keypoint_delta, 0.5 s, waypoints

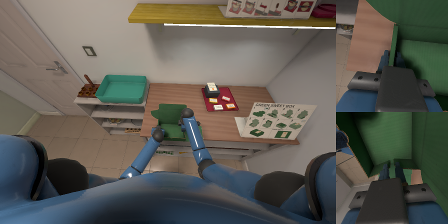R 121 804 377, 1 100 1, 6 -1 100, 20. L -83 848 398, -9 78 61, 98 17 -7, 21. Base. Camera 1735, 0 83 55, 100 0 0

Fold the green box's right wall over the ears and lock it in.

R538472493489498467500502517 L501512501490499503499499501
